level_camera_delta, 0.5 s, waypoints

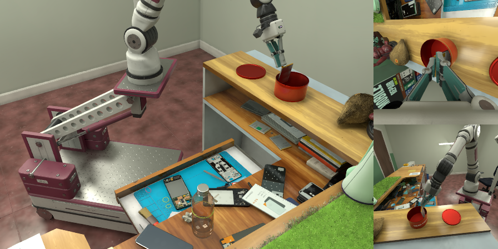R 342 561 1139, 31 84 -44, -49 54 68, 0. Camera 980, -1 60 80, 100 2 0

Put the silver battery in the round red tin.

R509527488512500508499
